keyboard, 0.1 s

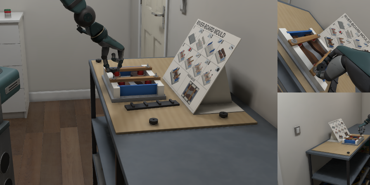R -90 417 1441, 0 100 0, 90 0 44, 13, tips 15 27 124, 16 66 125, 6 45 63. Base. Camera 1405, 1 34 94, 100 -2 0

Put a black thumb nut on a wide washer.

> a1 x13
